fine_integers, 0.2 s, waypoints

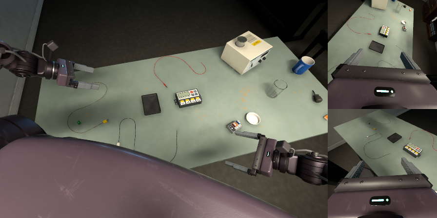R 359 -149 1068, 12 83 -54, 99 -9 8, 110. L 405 448 1142, 52 -61 -60, -66 -73 18, 110. Base. Camera 115 25 1639, 46 18 -87, 37 -93 0
35864,-14932,106775,-16873,-16068,-10032,11000,40461,44768,114188,23280,-7733,10534,11000,0,0,0

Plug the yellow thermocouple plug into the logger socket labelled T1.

35857,-14921,106775,-16869,-16072,-10044,11000,40449,44767,114188,23283,-7738,10545,11000,-748,1894,-1199
